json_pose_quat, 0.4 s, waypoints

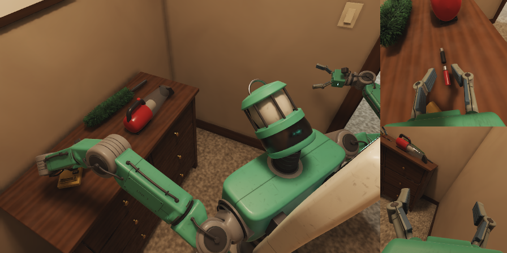R 371 -625 156, 83 55 -10, 56 -78 29, 116. L 630 482 45, 36 -67 -65, -88 -48 0, 35. Base. Camera -162 432 887, 60 -34 -73, -54 -84 -4
{"right": {"position": [0.371, -0.625, 0.156], "rotation": [0.098, -0.671, -0.319, -0.662], "gripper": 0.116}, "left": {"position": [0.630, 0.482, 0.045], "rotation": [0.213, 0.780, -0.465, 0.361], "gripper": 0.035}, "base": [0.000, 0.000, 0.000]}

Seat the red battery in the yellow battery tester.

{"right": {"position": [0.372, -0.625, 0.156], "rotation": [0.098, -0.671, -0.320, -0.661]}, "left": {"position": [0.629, 0.481, 0.020]}}
